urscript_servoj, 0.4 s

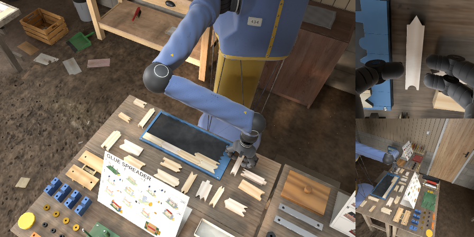R joints 87 29 -109 108 -71 -9 105, 669 -93 48, 0 -1 -100, 46 89 -1, 28, tips 0 -26 158, 15 24 160, -15 24 160. Torso joints 786. Base. Camera 1330 -368 1326, -58 -3 -81, -4 100 -1
servoj([1.5185, 0.5136, -1.9087, 1.8827, -1.2445, -0.1586, 1.8305])
rq_move(208)
set_thumb([0.000, -0.026, 0.158])
set_index([0.015, 0.024, 0.160])
set_middle([-0.015, 0.024, 0.160])
set_torso([0.786])
set_base([0.000, 0.000, 0.0000])

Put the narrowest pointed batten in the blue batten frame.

servoj([1.5084, 0.5125, -1.9117, 1.8752, -1.2384, -0.1666, 1.8237])
rq_move(207)
set_index([0.015, 0.024, 0.159])
set_base([0.000, 0.000, 0.0001])
